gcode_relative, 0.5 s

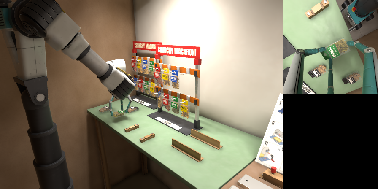R 496 24 58, -2 1 -100, -35 94 2, 72, tips 0 -27 199, 61 36 200, -25 14 200. Base. Camera -272 -926 572, 67 67 -32, 69 -72 -6

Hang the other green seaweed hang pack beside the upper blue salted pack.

G91 G1 X-8.2 Y-73.5 Z90.7 A-3.5 B-18.7 C0.1 S57.3
